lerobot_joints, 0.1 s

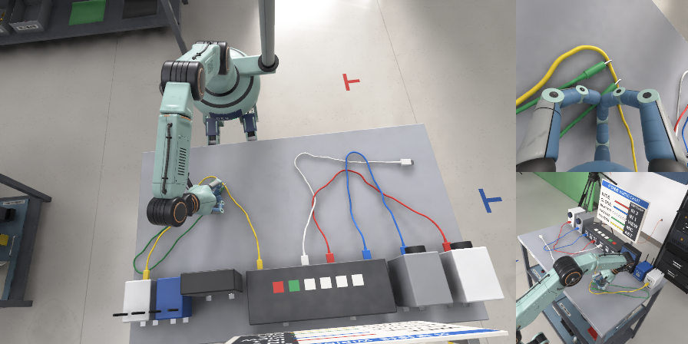R joints 9 31 61 19 103 -90, 509 0 5, -43 35 -83, 23 93 27, 2, tips 0 -11 131, 5 3 128, -9 6 131. Torso joints 20. Base. Camera 846 165 948, -39 -3 -92, 8 99 -7
{"j1.pos": 8.9, "j2.pos": 31.5, "j3.pos": 61.2, "j4.pos": 18.8, "j5.pos": 102.6, "j6.pos": -90.1, "grip.pos": 2, "thumb_x.pos": 0.0, "thumb_y.pos": -10.7, "thumb_z.pos": 131.5, "index_x.pos": 5.2, "index_y.pos": 3.2, "index_z.pos": 127.7, "middle_x.pos": -8.8, "middle_y.pos": 6.0, "middle_z.pos": 131.5, "t1.pos": 20.0, "forward.pos": 0.0, "left.pos": 0.0, "turn_left.pos": 0.0}

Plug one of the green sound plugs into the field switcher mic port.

{"j1.pos": 8.8, "j2.pos": 31.5, "j3.pos": 61.2, "j4.pos": 18.8, "j5.pos": 102.6, "j6.pos": -90.1, "grip.pos": 0, "thumb_x.pos": 0.0, "thumb_y.pos": -3.8, "thumb_z.pos": 127.7, "index_x.pos": 1.6, "index_y.pos": 0.4, "index_z.pos": 125.9, "middle_x.pos": -0.8, "middle_y.pos": 1.0, "middle_z.pos": 126.5, "t1.pos": 19.9, "forward.pos": 0.0, "left.pos": 0.2, "turn_left.pos": 0.0}
